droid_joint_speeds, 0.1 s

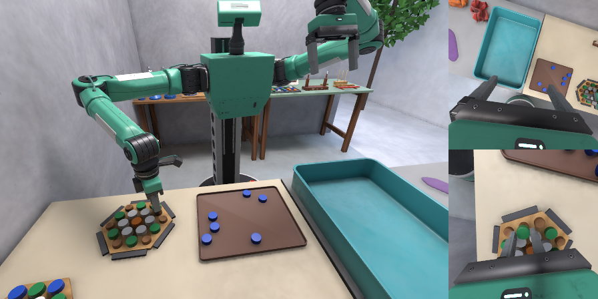R joints 97 71 -110 101 -90 76 -73, 544 -459 831, 0 0 -100, 97 23 0, 30. L joints 117 22 -81 87 93 -102 63, 620 58 1230, 39 1 -92, -4 -100 -3, 110. Torso joints 559. Base. Camera 1081 -391 1313, -83 26 -50, 30 95 -1

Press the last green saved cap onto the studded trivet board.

[0.00, -0.03, 0.00, 0.00, 0.00, 0.00, 0.02, 1.00, 0.00, 0.00, 0.00, 0.00, 0.00, 0.00, 0.00, 0.00, 0.000, 0.000, 0.000, 0.00]
